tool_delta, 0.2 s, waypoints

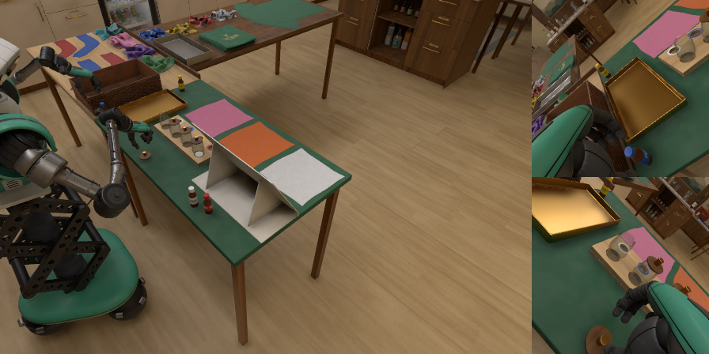R -508 899 1138, 0 100 -1, 54 1 84, 35, tips 15 22 124, 24 72 125, 6 72 126, -10 40 66, -21 39 59. L -776 800 1373, -1 100 1, -75 0 -67, 41, tips 15 -19 124, 21 -75 125, 4 -75 125, -12 -76 122, -27 -78 110. Base. Camera 1792, 1 69 72, 100 -2 0

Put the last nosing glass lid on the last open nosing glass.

R500499506500500500501t500500500i500500501r500500500l500500500 L500500500500500500501t501501500i500501500m500500500r500500500l500500500 B500500500
